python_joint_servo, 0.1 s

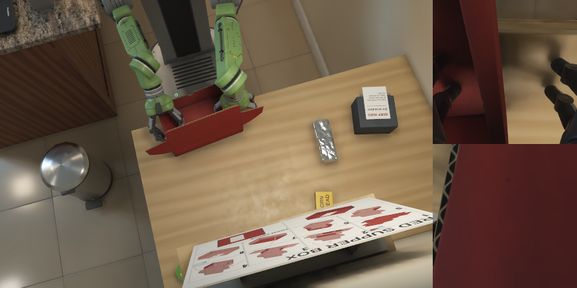R joints -9 -18 39 81 12 -68 -64, 602 -138 43, 71 2 -71, -5 100 -3, 48, tips 18 -26 147, 18 38 147, -18 27 146, -18 -26 147. L joints -12 13 44 41 38 -120 -38, 579 105 19, 2 4 -100, 0 100 4, 112, tips 18 58 147, 18 -70 147, -18 -61 146, -18 58 147. Torso joints 764. Base. Camera 1058 0 1253, -30 0 -95, 26 96 -8
right.servo_j([-0.158, -0.310, 0.685, 1.420, 0.214, -1.192, -1.125])
right.gripper.move(0.048)
right.move_thumb(0.018, -0.026, 0.147)
right.move_index(0.018, 0.038, 0.147)
right.move_middle(-0.018, 0.027, 0.146)
right.move_ring(-0.018, -0.026, 0.147)
left.servo_j([-0.203, 0.228, 0.762, 0.714, 0.671, -2.092, -0.665])
left.gripper.move(0.112)
left.move_thumb(0.018, 0.058, 0.147)
left.move_index(0.018, -0.070, 0.147)
left.move_middle(-0.018, -0.061, 0.146)
left.move_ring(-0.018, 0.058, 0.147)
torso.move(0.764)
base.move(0.000, 0.000, 0.000)

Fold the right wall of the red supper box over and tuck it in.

right.servo_j([-0.157, -0.304, 0.684, 1.414, 0.214, -1.194, -1.126])
right.gripper.move(0.043)
right.move_thumb(0.018, -0.021, 0.147)
right.move_index(0.018, 0.036, 0.147)
right.move_middle(-0.018, 0.023, 0.146)
right.move_ring(-0.018, -0.020, 0.147)
left.servo_j([-0.233, 0.246, 0.716, 0.695, 0.596, -2.069, -0.659])
left.gripper.move(0.096)
left.move_index(0.018, -0.058, 0.150)
left.move_middle(-0.018, -0.064, 0.147)
torso.move(0.763)
